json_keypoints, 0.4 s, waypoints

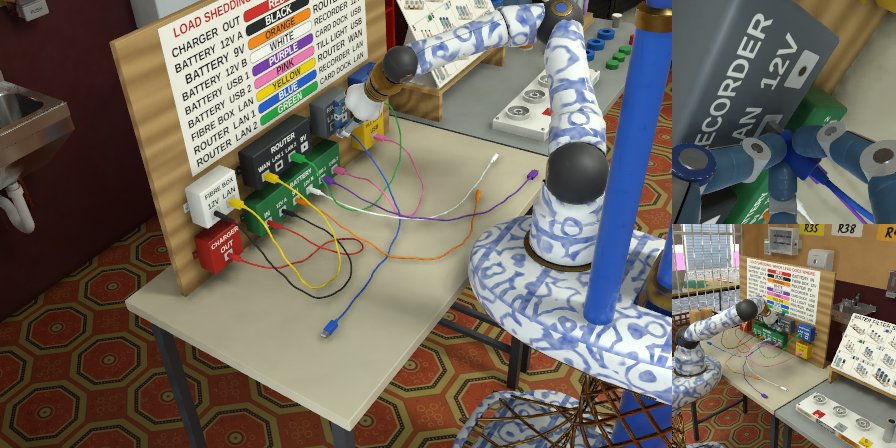R 624 -34 187, 67 -1 -74, -74 -1 -67, 8, tips 0 -7 144, 13 7 146, -12 6 146. Base. Camera -273 1089 975, 52 -61 -60, -80 -60 -8
{"arm": {"points": [543.3, -33.1, 276.1, 634.0, -33.7, 196.4, 613.5, -34.0, 177.8], "thumb": [0.0, -7.2, 144.4], "index": [13.2, 7.0, 145.8], "middle": [-11.9, 5.9, 146.1]}, "base": [0.0, 0.0, 0.000]}

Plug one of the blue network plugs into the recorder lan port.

{"arm": {"points": [531.8, -34.3, 265.0, 632.8, -34.4, 199.5, 620.6, -34.5, 183.7], "thumb": [0.0, 0.6, 140.8], "index": [-4.7, -0.2, 135.7], "middle": [7.9, -1.9, 135.0]}, "base": [0.3, 0.0, 0.000]}
